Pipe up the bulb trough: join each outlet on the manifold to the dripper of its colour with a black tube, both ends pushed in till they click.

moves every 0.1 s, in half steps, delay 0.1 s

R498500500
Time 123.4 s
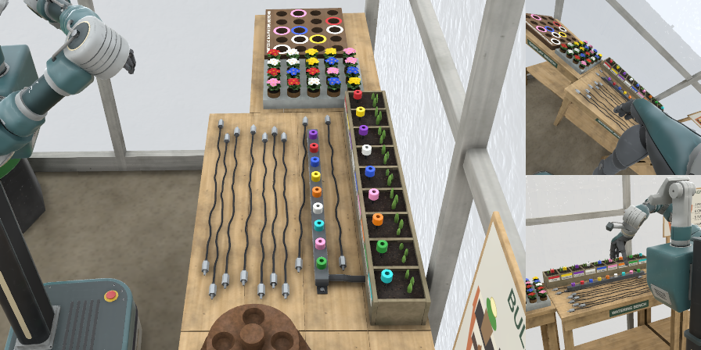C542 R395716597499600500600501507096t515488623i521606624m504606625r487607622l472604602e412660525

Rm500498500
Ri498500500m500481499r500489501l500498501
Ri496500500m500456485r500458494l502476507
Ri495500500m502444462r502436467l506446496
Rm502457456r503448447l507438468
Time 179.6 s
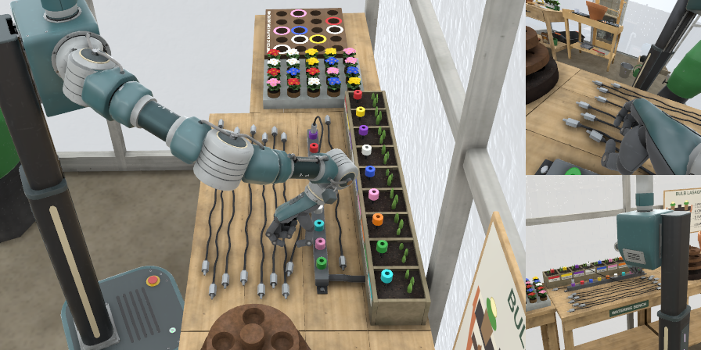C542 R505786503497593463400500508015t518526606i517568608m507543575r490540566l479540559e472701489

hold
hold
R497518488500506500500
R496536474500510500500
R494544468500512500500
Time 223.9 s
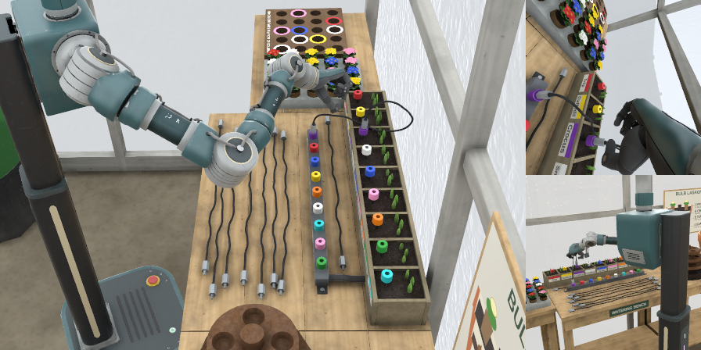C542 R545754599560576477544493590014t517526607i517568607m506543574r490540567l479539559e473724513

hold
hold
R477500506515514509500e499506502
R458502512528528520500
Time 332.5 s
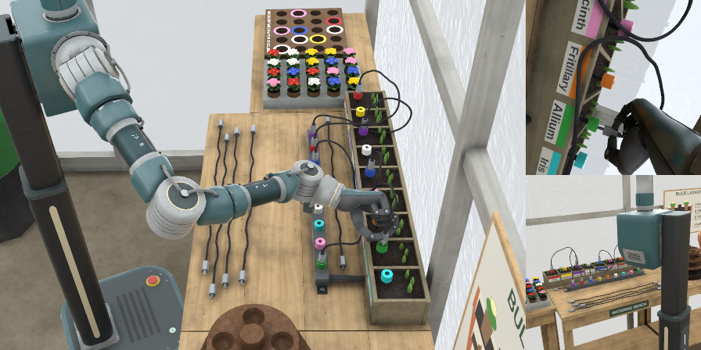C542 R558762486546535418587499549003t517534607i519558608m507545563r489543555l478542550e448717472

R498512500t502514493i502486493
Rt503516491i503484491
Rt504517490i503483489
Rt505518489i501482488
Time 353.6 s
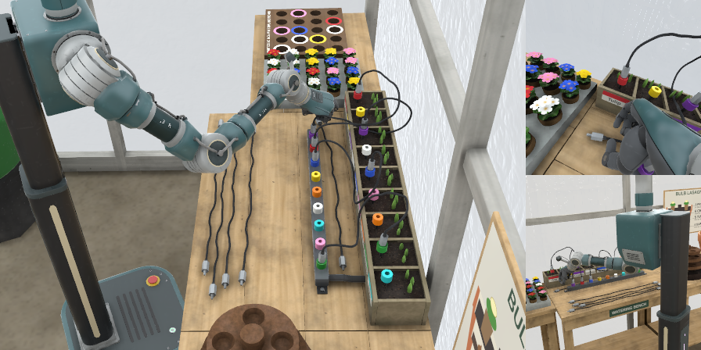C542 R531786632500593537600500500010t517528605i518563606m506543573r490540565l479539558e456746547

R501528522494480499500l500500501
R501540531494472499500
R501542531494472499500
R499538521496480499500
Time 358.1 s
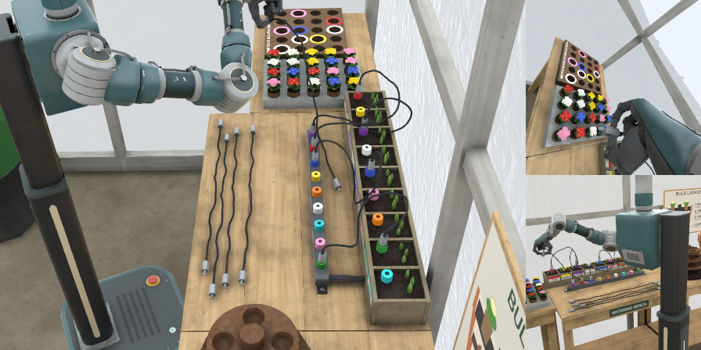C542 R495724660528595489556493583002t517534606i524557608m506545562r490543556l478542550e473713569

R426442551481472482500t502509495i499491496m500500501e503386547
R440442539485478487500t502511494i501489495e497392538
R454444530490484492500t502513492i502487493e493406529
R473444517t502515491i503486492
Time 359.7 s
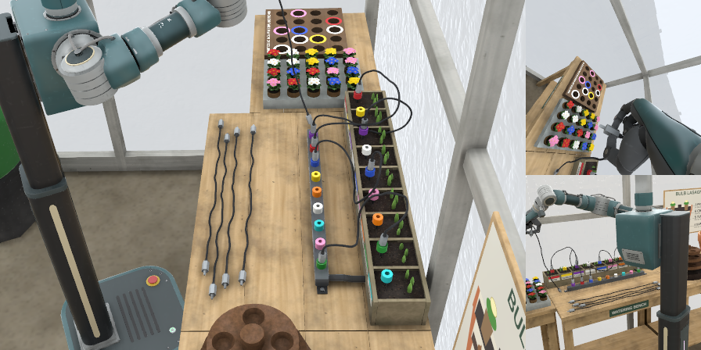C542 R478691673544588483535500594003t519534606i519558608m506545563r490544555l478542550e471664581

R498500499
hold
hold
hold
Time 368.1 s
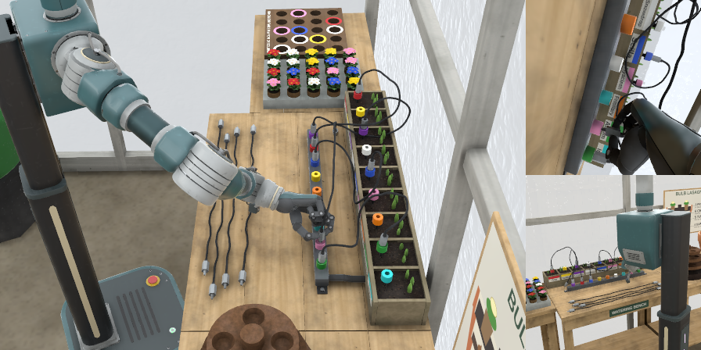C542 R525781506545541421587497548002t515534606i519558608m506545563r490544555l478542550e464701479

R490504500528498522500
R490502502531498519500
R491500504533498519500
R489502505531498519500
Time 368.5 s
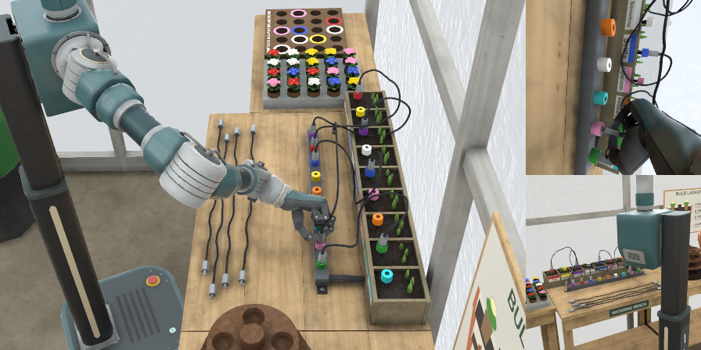C542 R525782505538562431587500549003t516534607i519558609m506545563r490543555l478542550e459696472

R489502507529498518500
R489504507519500512500
R489508505510500508500
R487512505
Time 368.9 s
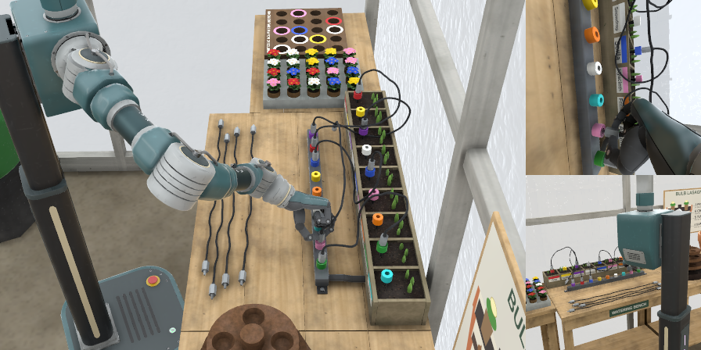C542 R524783506532575442588500548003t516534607i519558609m506545563r490543555l478542550e454692467

R487514505
hold
hold
hold
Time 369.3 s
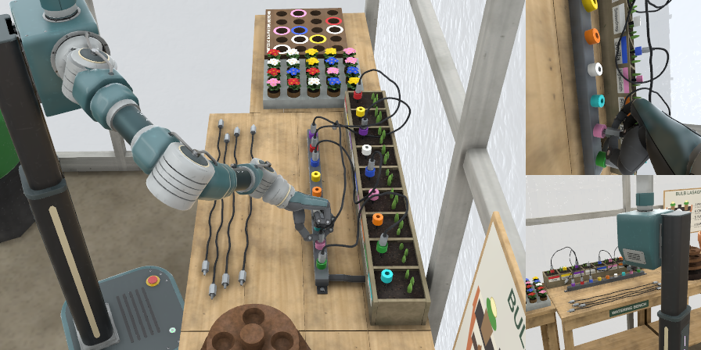C542 R524783506532576443588500548003t515534607i519558609m506545563r490544555l478542550e454692467

hold
R489514505502498501500
R489518505504498499500
R486520503
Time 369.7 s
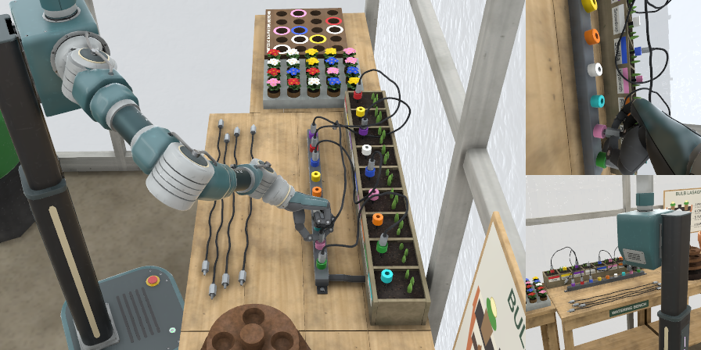C542 R524784506533576444587498549003t514534606i519558609m506545563r490544555l478542550e454692467

R488522503501500498500
R488520503501500498500
R488520503501500498500
R488518501504498499500
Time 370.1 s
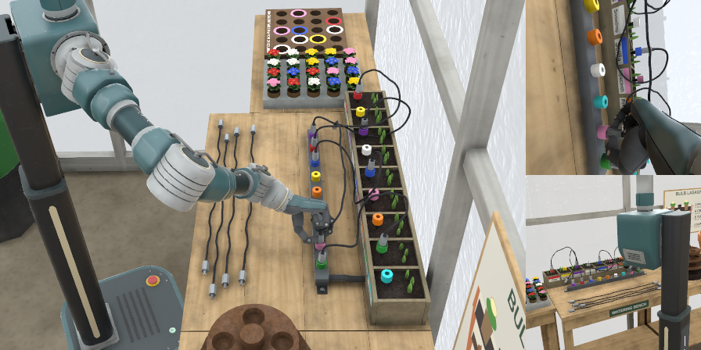C542 R524785506535576445587495548003t515534606i519558610m506545563r490544555l478542550e454693468

R488522501504498499500
hold
hold
R492510502
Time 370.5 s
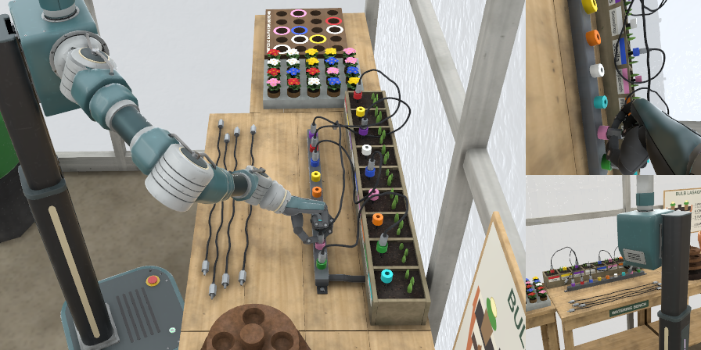C542 R524786507537576446587492549003t514534606i519559610m506545563r490544555l478542550e454694468

R496500501
R496494501
R496492501
hold
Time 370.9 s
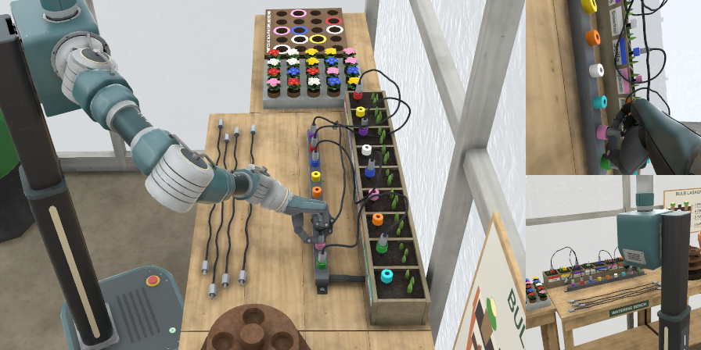C542 R524785506536576446587494549003t516534607i519558610m506545563r490544555l478542550e453693467

hold
hold
R497494503
hold
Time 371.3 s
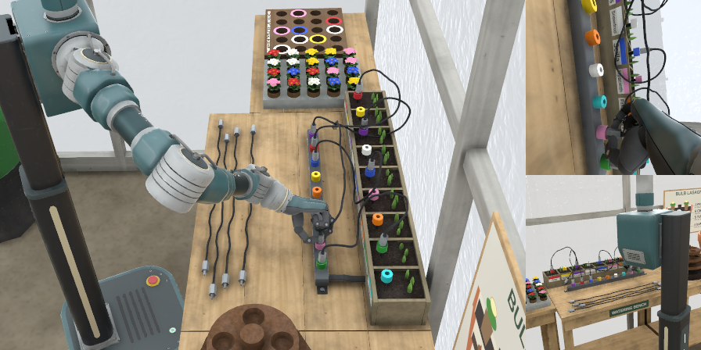C542 R524785506536576446587494549003t516534607i519558610m506545563r490544555l478542550e453693467

R497492503
hold
hold
Rr500499501l500500501
Rt503511494i502488492m500499502r500499502
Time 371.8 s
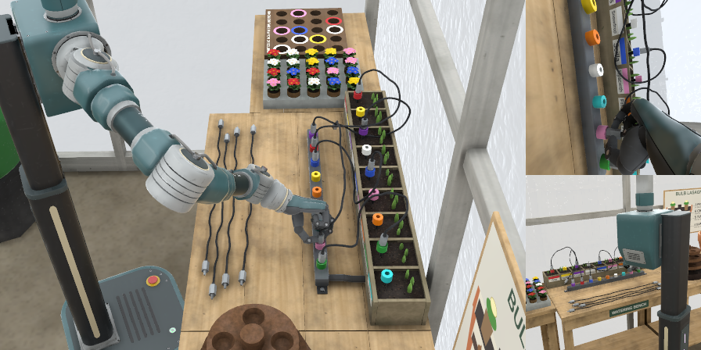C542 R524785506536576446587494549003t516534607i519558610m506545563r490544555l478542550e453693467

Rt502501498i500500496m500498507r500497504l501498505
Rt501494500i498508498m500499507r500497510l501497506
R495496503t500492501i495510498m500498508r500498510l501498507
Rt500491501i497509499m500500506r500500508
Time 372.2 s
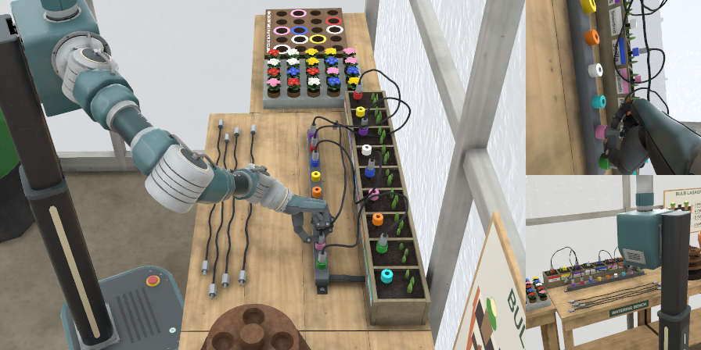C542 R524784507536576446587494549004t517533606i520560608m506544568r490540559l478540554e453693467

Rt500496500i499504500r500501505l500500503
Rt500500499r500501504
R500498500i500499500
R497490505i500499500
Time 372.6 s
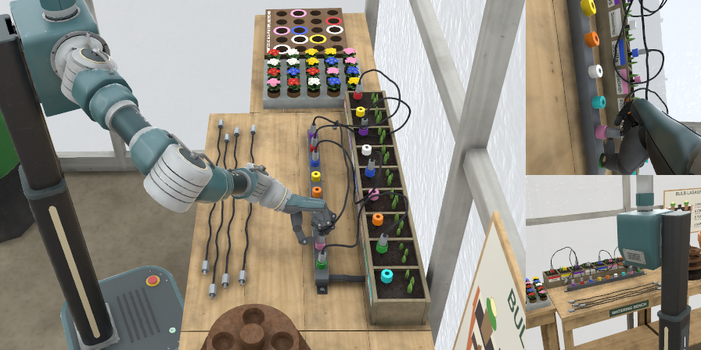C542 R523784507536576446587493549016t517525607i517569607m506543574r490540566l478539559e453693467

R492482510
R489478513
R486476518r499500500
R477466532r499500499
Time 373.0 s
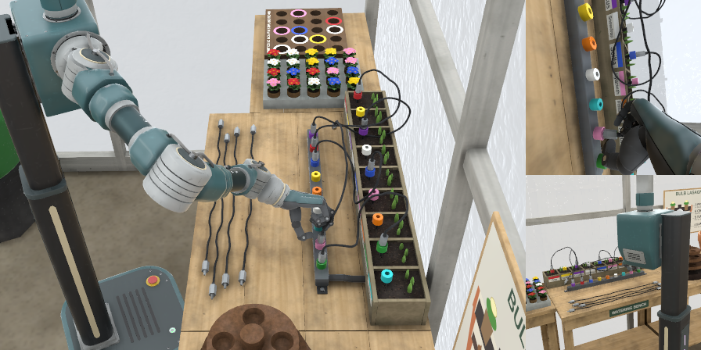C542 R522782508536576446587493549014t517526606i517568607m506544574r490540569l478539559e453692466

R466454545r500500498
R460446555e507488504
R460448555e510492508
R474466537r500500499
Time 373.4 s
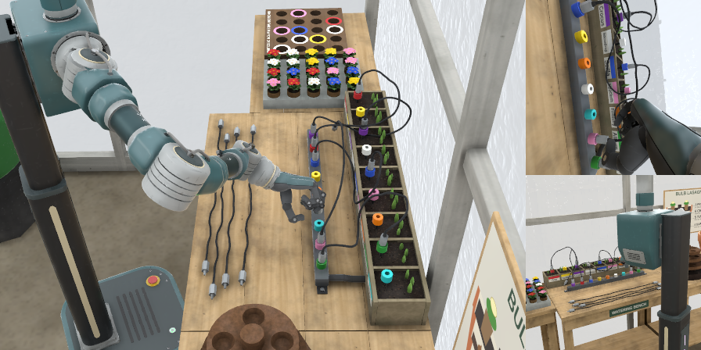C542 R517773517536577447587493549014t517527606i517568607m506544574r490540567l478539559e453691466

hold
hold
hold
hold
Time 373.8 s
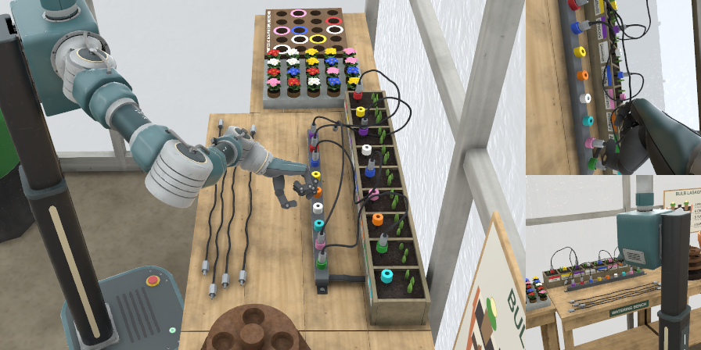C542 R514769521536577447587493549014t517527606i517568607m506544574r490540566l478539559e454690467

hold
R491488523487492507500
R484478543476484512500
R481472558473482515500
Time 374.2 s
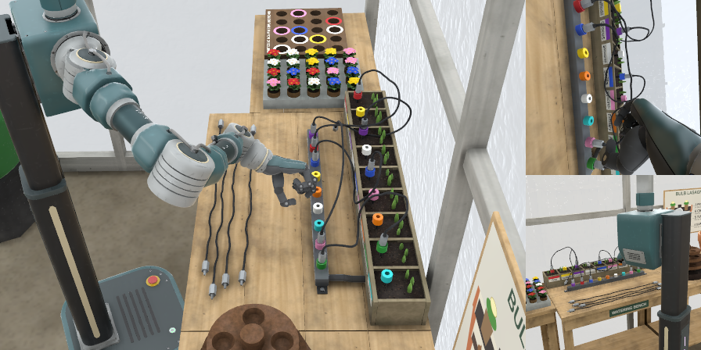C542 R513768524535575444585499552014t517527606i517568607m506544574r490540566l478539559e455690468

R479472559473482517500
R478472561475484516500
R476470563479486515500e547494548
R475468568485488514500e546492555
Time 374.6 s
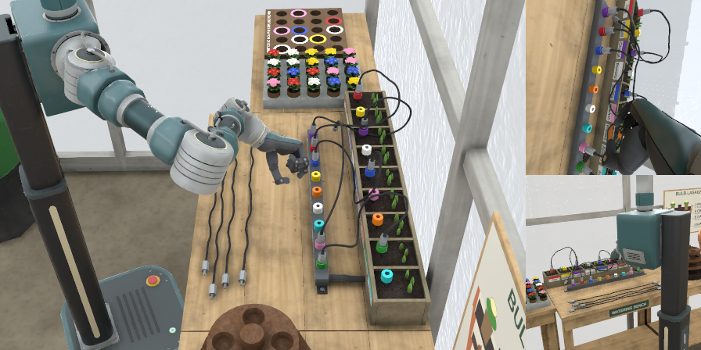C542 R509762536535568435577519561014t517527606i517568607m506544574r490540566l478539559e463691476

R479468573489490513500e545494559
R482474577493492512500e544498561
R487480579497494511500e542496562
R496488583502496510500
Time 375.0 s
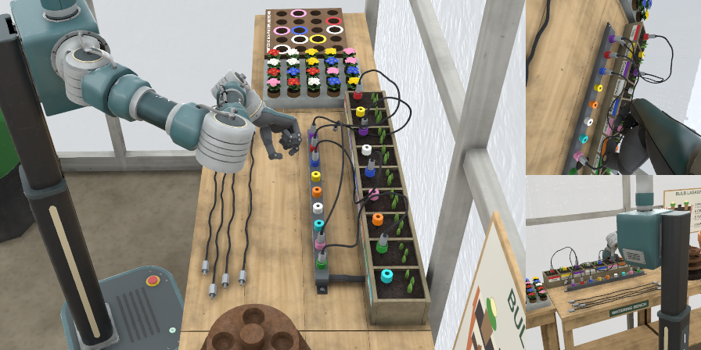C542 R505756551533566432570530564014t517527606i517568607m506544574r490540566l478539559e473690488

R502494586508496508500
R507502589514498507500
R512506590519500503500
R513508596523502501500e519516559
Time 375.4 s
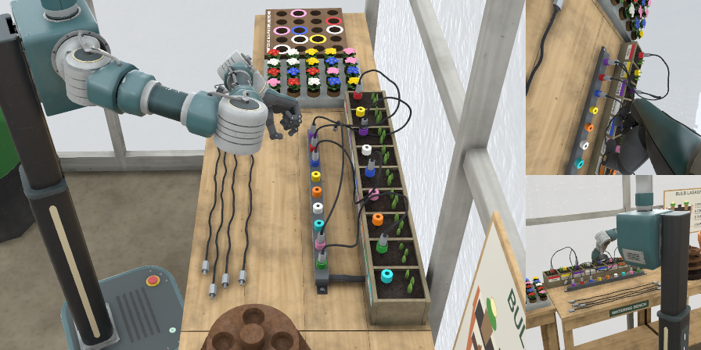C542 R506756567531571437567531567014t517527606i517568607m506544574r490540566l478539559e480691502

R514510600527504500500e516514558
R516508605531504501500
R516510607534504498500
R516510609538506495500
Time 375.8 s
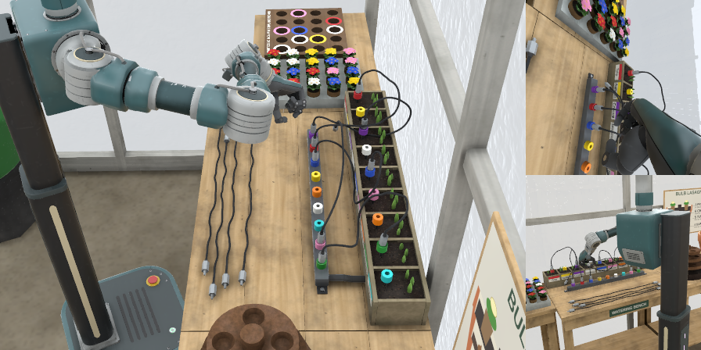C542 R510758588529582450569519570014t517527606i517568607m506544574r490540566l478539559e484694515

R515510603536506495500
R508506566524502498500e501516531
hold
R498498500
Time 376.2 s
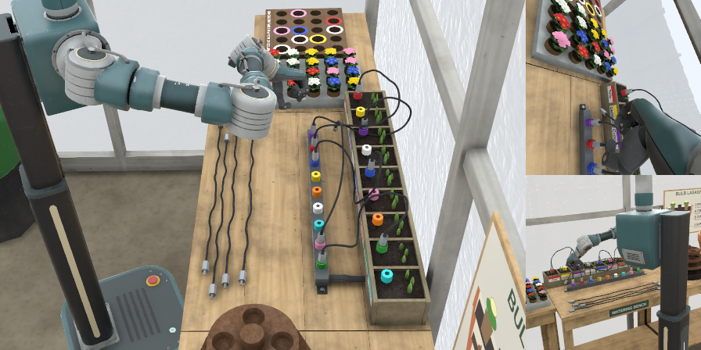C542 R513761609529591469572501570014t517527606i517568607m506544574r490540566l478539559e485700525

hold
hold
Re493528496
Re484556494
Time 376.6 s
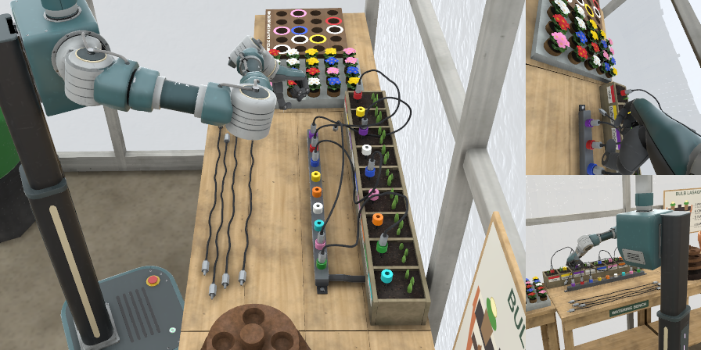C542 R514761609529591470571500570014t517527606i517568607m506544574r490540566l478539559e485700525

Re478570493
Re476566496
R498498500e473568500
Re470568503
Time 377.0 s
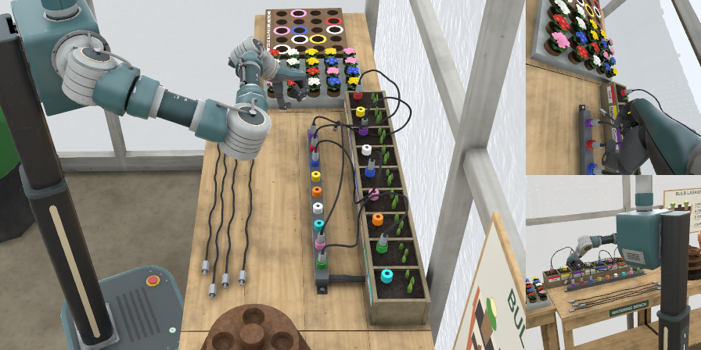C542 R513761609529591470571501570014t517527606i517568607m506544574r490540566l478539559e481712523

Re467568508
Re464564511
Re462562513
R498500500e470544511
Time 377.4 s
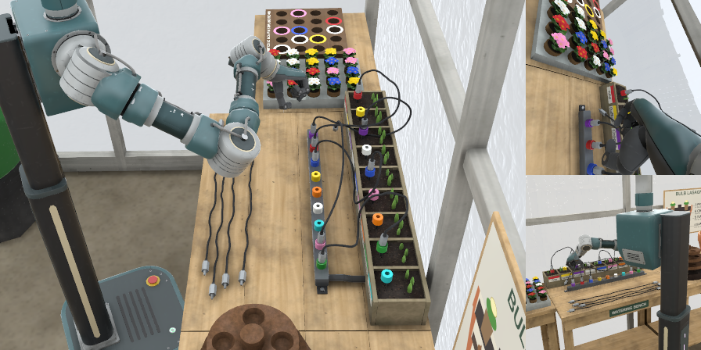C542 R513760609529591470571501570014t517527606i517568607m506544574r490540566l478539559e474726525

Re487522505
hold
hold
hold
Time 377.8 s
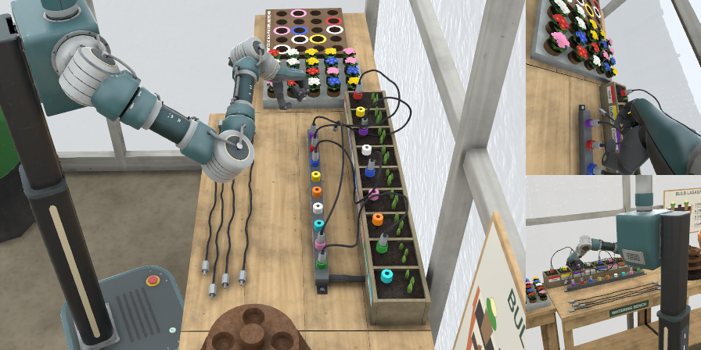C542 R513761609529591469571501570014t517527606i517568607m506544574r490540566l478539559e470732527

R523472476516516504500
R548446451531530511500
R561438440539536515500
R558452443539536517500
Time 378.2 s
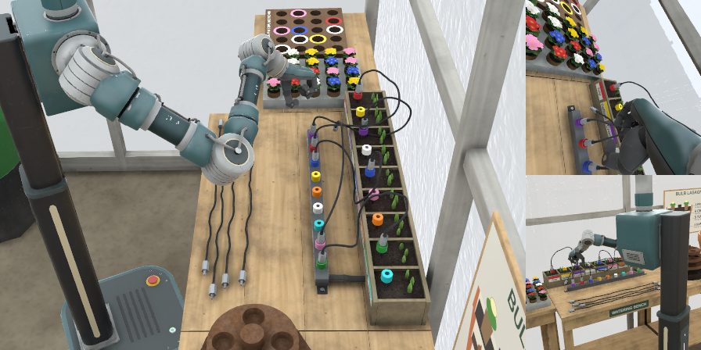C542 R520754603521596479580495559014t517527606i517568607m506544574r490540566l478539559e470731522

R555470447539536515500
R552488450539536515500
R550506453539536515500
R548518453537536516500e479512472
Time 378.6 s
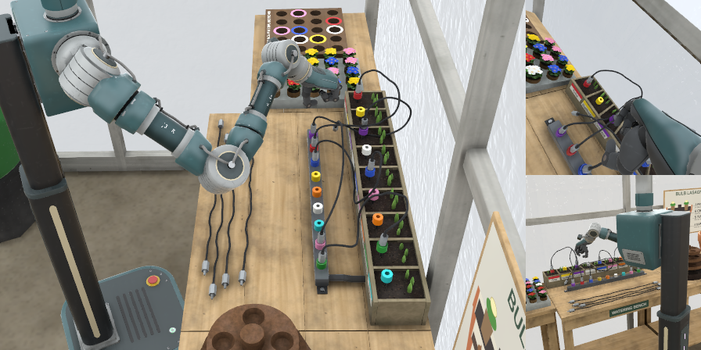C542 R531749593507600504594492534014t517527606i517568607m506544574r490540566l478539559e469731515

R545526456537536516500e477516475
R540530461536536514500e477520481
R533536467531530511500
R525536475525524508500
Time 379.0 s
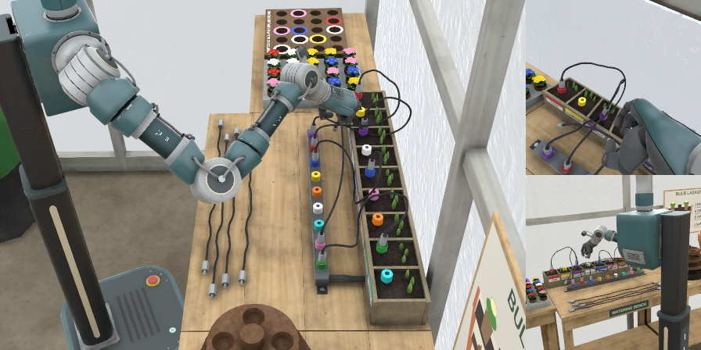C542 R540754585500596527599497510014t517527606i517568607m506544574r490540566l478539559e464735510

R515540484514514505500
R508542492
R501540498
R499534502
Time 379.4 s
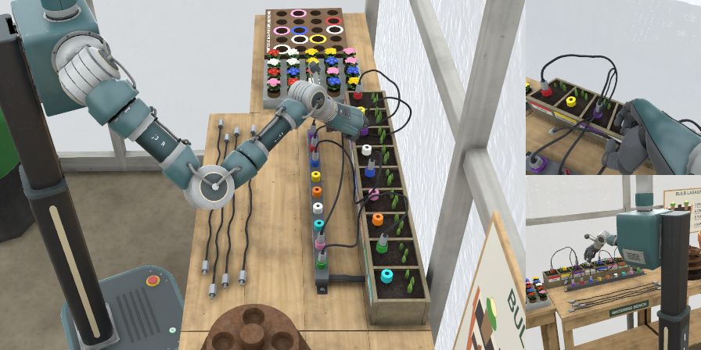C542 R544764581500593538600501499014t517527606i517568607m506544574r490540566l478539559e460739509

R497520503
hold
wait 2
Rt500505500i500495500
R496498501
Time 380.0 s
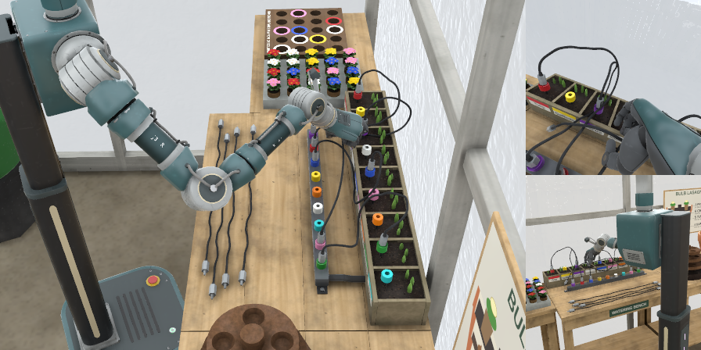C542 R544768582500593537600500499014t517527606i517568607m506544574r490540566l478539559e459740509

R494498501
Ri500495500
R494498501t500501500
R494498501t500501500i500495500
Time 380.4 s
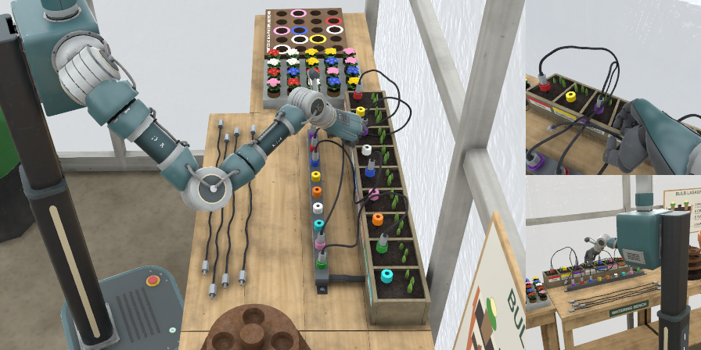C542 R544767582500593537600500499007t517531606i518563608m506544574r490540566l478539559e459740509

R494498501t500503500i500495500
R494498501t500503500i500495500
Rt500504500i500495500
R494496499t500503500i500495500
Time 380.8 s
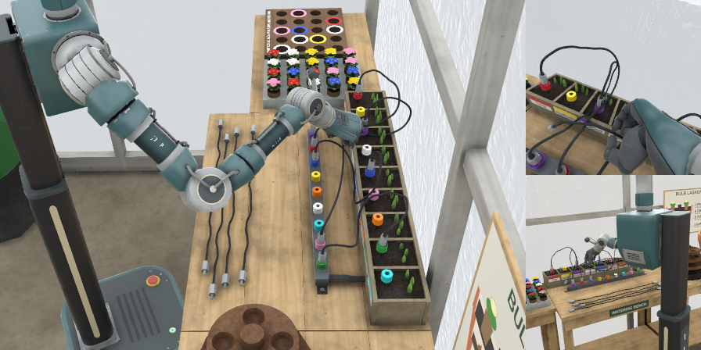C542 R543767582500593537600500499001t517534607i518557608m506544574r490540566l478539559e458740508

R495478497t500503500i501495500
R496458493t500503500i501495499
R496446491t500504499i501495498
R495446489t500502499i500497498
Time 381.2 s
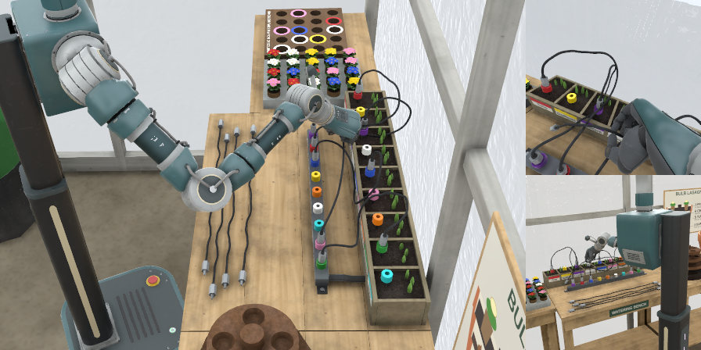C542 R543763581500593537600500499000t517536607i519553609m506544574r490540566l478539559e459739508

R492446485t500503498i500496497m500500499r500500499
R491442482t501506497i502493496m500500497r500500497l501500498
R488440476t501508496i502491495
R487442472t501508496m500500497r500500497l501501497
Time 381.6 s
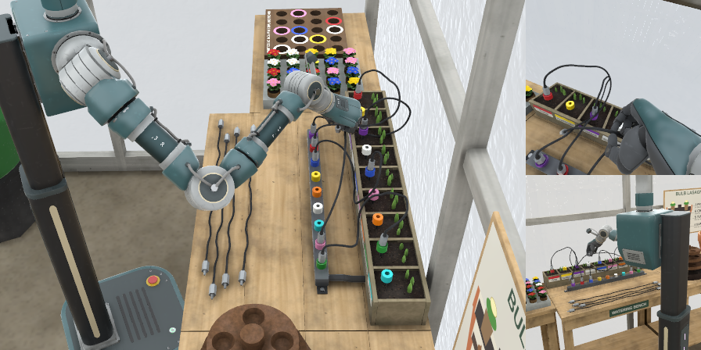C542 R542752578500593537600500499000t518536607i519553609m507544573r490540565l478539559e461736505

R485442473m500500497r500500497
R485440471i499492495m500500497r500500497l501500498
R485440471m500500497r500500497l500500498e508470473
R487444472m500500497r500500497l500500498
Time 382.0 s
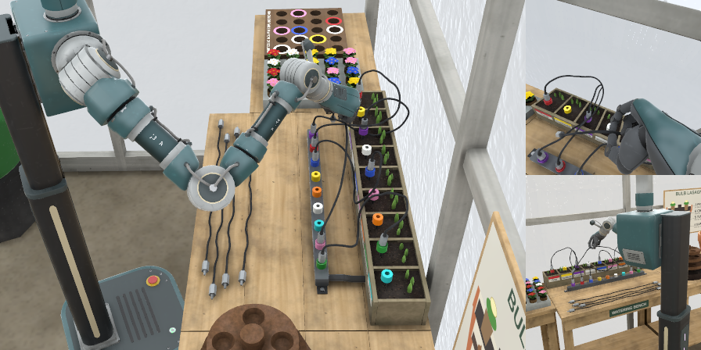C542 R540741573500593537600500499000t518536607i522552609m507544570r490540562l479540556e462732500

R490464484m500500497l500500498
Rm500500497r500501497l500501498
Rm500500497l500501498
Rl500501498
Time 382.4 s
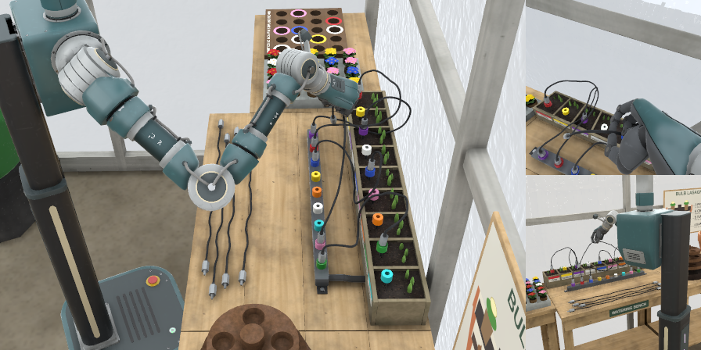C542 R538732568500593537600500499000t518537607i522552609m507544566r490540559l479540553e463728497

R498498500m500501498r500501498
Rl500501499
R490498500505500495500r500501499
R474500502511500487500r499502499
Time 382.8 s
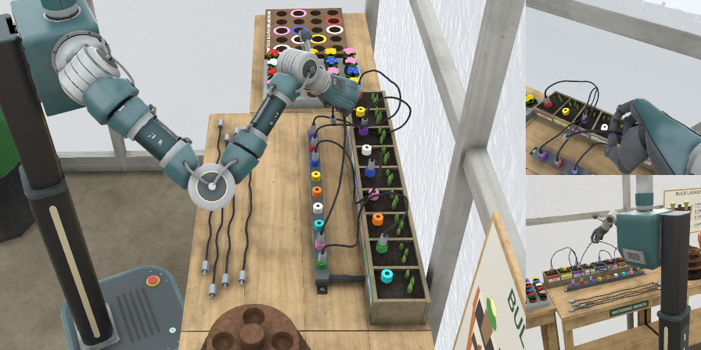C542 R538732568500593537600500499000t518537607i522552609m507545563r490542556l478541551e463728497

R462502503518500481500
R456502505520500479500
R456502507520500479500
R457502509520500481500
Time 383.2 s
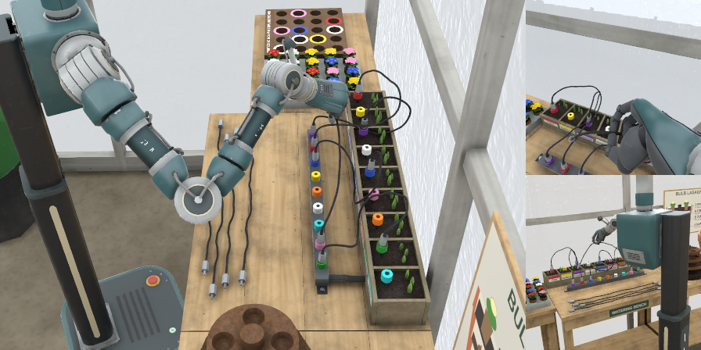C542 R532733569511587547599489498000t518537607i522552609m507545563r490543556l478542551e455733491

R455504509519500483500
R452504508517500484500
R450504508515500484500
R449504508513500486500
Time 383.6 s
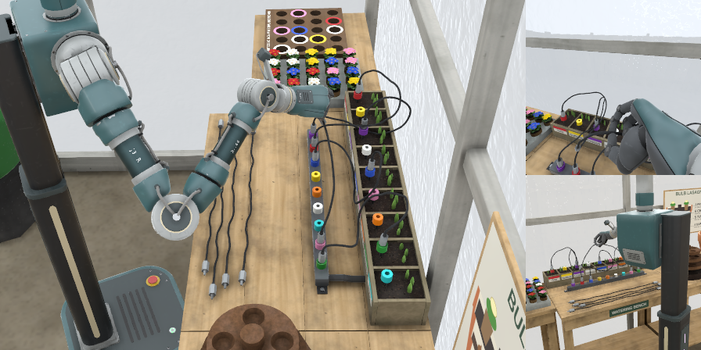C542 R525733571521579557597478496000t518537607i522552609m507545563r490543556l478542551e442740487

R449510510510500489500
R453516511508500492500
R459528516507500494500
R465540519503500495500
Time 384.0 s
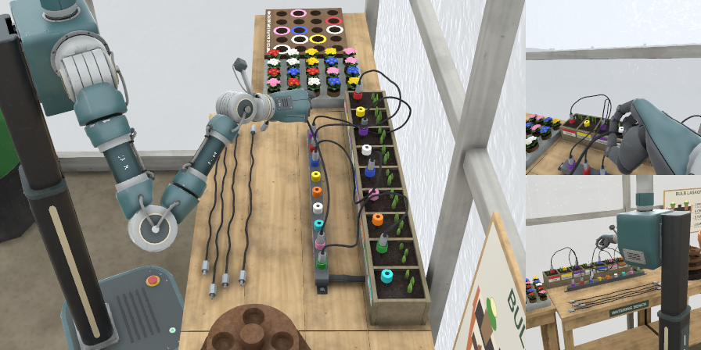C542 R514735573528571564595468494000t518537607i522552609m507545563r490543556l478542551e430746486

R473552523
R477562524e461522516
R481570525499500504500
R483574523495500505500
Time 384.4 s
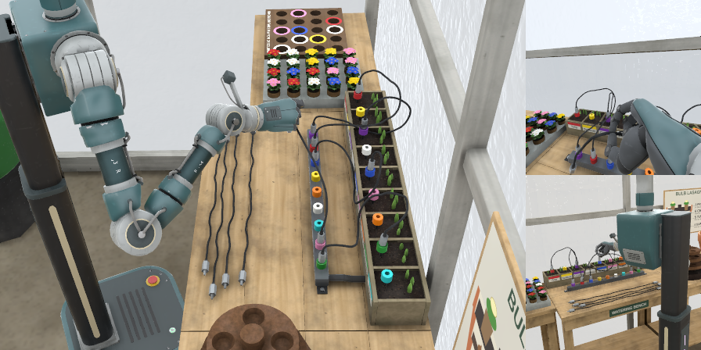C542 R508745577530570565594467493000t518537607i522552609m507545563r490543556l478542551e420752490

R487576515492500508500
R491576504490500511500
R495576495489500513500
R497578486487500514500
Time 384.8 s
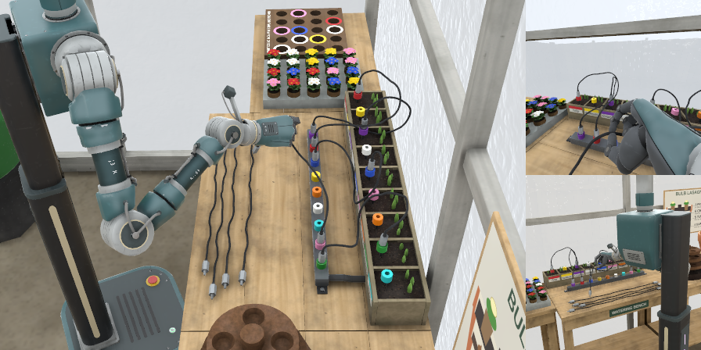C542 R505761580525574562596472495000t518537607i522552609m507545563r490543556l478542551e415755493

R497578480485500514500
R498576476481500517500e512488483
R500572473480500519500e520484483
R501568469480500519500e523486484
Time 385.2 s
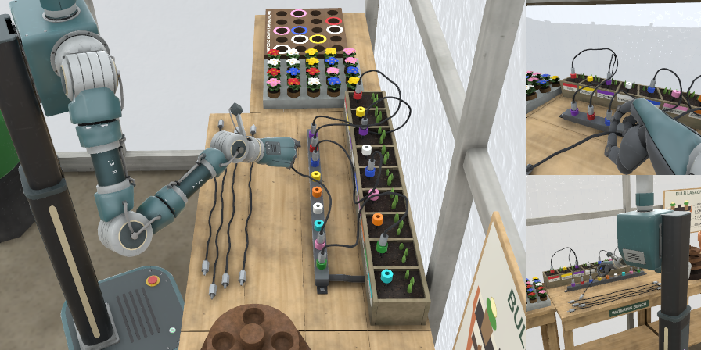C542 R505778576517583553598482497000t518537607i522552609m507545563r490543556l478542551e415754492

R498566466480500521500e521488487
R497564464480500521500e524488488
R497548472483500516500
R499524486
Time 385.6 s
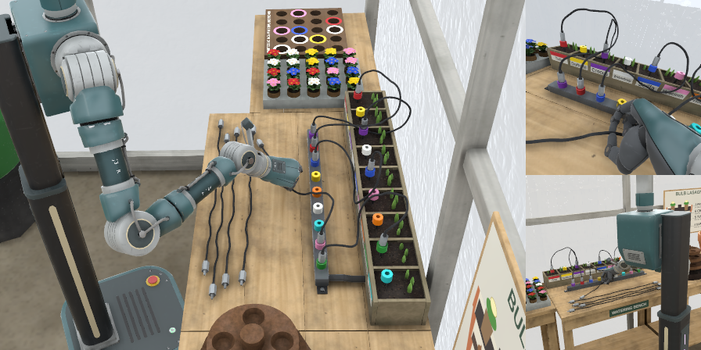C542 R504791569505590543600495499000t518537607i522552609m507545563r489543556l478542551e420752489

hold
hold
hold
Rt500506496i498494495m500500501r500500501
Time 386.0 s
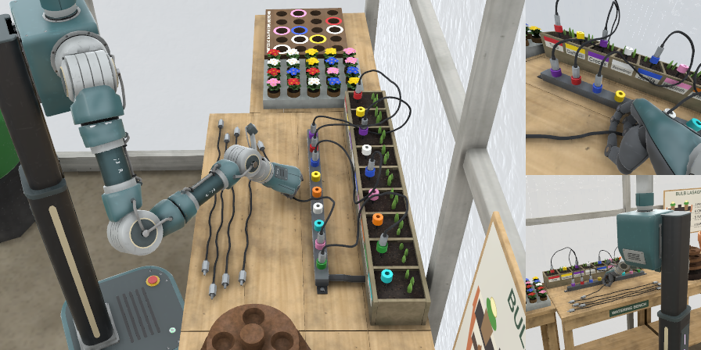C542 R504796566500593537600500499000t518537607i522552609m507545563r489543556l478542551e421751489

Rt500500498i498501497m500499505r501498503l500500502
Rt499493500i498511499m500501507r501497505l501497505
Rt499490501i498515500m500499510r500498509l501497508
Rt499490502i497514501r500499508l501498506
